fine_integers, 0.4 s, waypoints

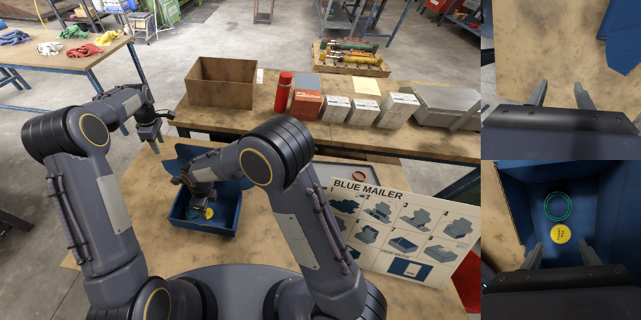R 376 126 75, 0 0 -100, 98 -18 0, 66. L 591 325 181, 0 0 -100, -100 1 0, 50. Base. Head 0 50. Camera 51 2 738, 64 0 -77, 0 -100 0
37559,12563,7487,24121,20120,-55,6579,59095,32548,18058,22141,-22274,-9,5026,0,0,0,-17,8732

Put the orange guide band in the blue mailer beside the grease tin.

35881,5113,13315,24136,20123,-28,7179,59100,32508,18045,22111,-22240,46,5026,-39,-10,5,-18,8732
